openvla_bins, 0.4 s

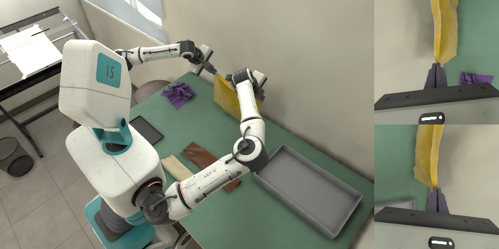R 329 -120 1070, 51 17 84, 53 -84 -15, 2. L 133 -271 1216, 51 17 84, -53 83 16, 2. Base. Camera 1025, -7 -65 -76

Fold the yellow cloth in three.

116 148 132 120 121 135 7 117 148 132 120 121 135 6 128 128 128
